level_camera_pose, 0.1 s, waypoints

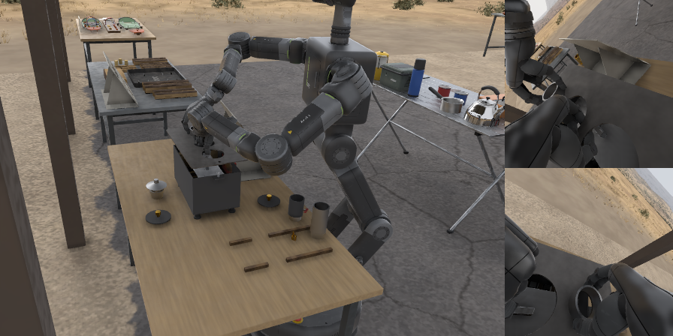R -188 626 1537, 1 100 3, -100 1 0, 47, tips 17 16 124, 25 78 125, 7 79 125, -10 43 56, -22 42 51. L -134 665 1408, 0 100 4, 5 4 -100, 0, tips 19 -42 107, 19 -51 108, 7 -45 63, -10 -43 56, -22 -42 51. Base. Camera 883, 2 45 89, 100 -4 0
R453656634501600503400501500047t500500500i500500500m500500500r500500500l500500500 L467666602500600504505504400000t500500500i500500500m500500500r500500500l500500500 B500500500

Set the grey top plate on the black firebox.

R454657635501600503400501504033t503545484i497476494m499476492r500499501 L466667602500600504501504400000t503476480i505521483l501501501
